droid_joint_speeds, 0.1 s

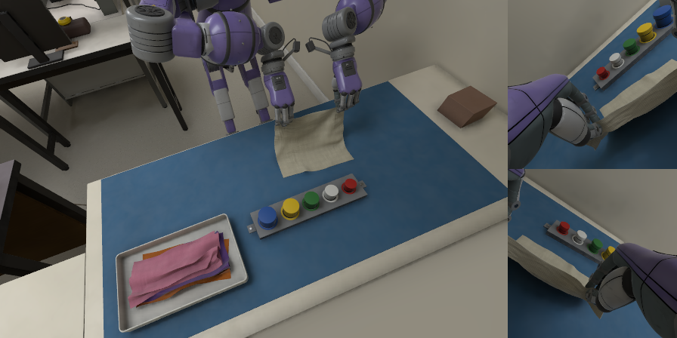R joints 128 16 -109 117 -127 85 -66, 475 21 128, 4 0 -100, 99 -12 4, 0, tips 16 50 121, 21 62 125, 5 63 123, -13 59 121. L joints 95 62 -74 125 45 -73 59, 504 195 127, 5 4 -100, -99 12 -4, 0, tips 18 -43 123, 21 -57 124, 5 -49 125, -13 -50 122. Torso joints 409. Base. Camera 955 -207 674, -53 12 -84, 35 93 -9

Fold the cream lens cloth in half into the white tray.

[0.17, 0.05, 0.12, -0.04, 0.17, 0.01, -0.22, 1.00, 0.000, 0.000, 0.000, 0.000, 0.000, 0.000, 0.000, 0.000, 0.000, 0.000, 0.000, 0.000, 0.14, -0.02, 0.14, 0.03, 0.17, -0.15, -0.01, 1.00, 0.000, 0.000, 0.000, 0.000, 0.000, 0.000, 0.000, 0.000, 0.000, 0.000, 0.000, 0.000, 0.000, 0.000, 0.000, 0.00]
